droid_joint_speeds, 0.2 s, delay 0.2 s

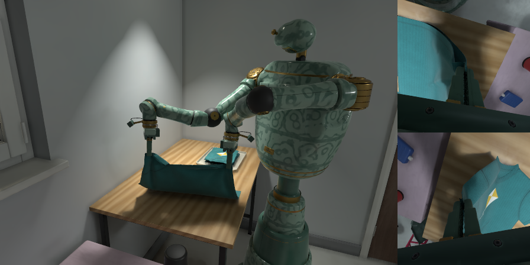R joints 56 -5 26 57 117 129 -52, 590 -292 269, 8 10 -99, -20 -97 -12, 5. L joints 90 -16 -117 95 107 -85 93, 281 -96 229, 11 10 -99, 69 71 15, 3. Torso joints 486. Base. Camera 871 763 704, -43 -85 -30, -89 45 2

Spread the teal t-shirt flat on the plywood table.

[-0.05, 0.04, 0.01, 0.36, -0.09, 0.35, -0.16, 0.94, 0.18, 0.06, -0.01, 0.12, 0.04, -0.13, -0.08, 1.00, 0.000, 0.000, 0.000, 0.00]
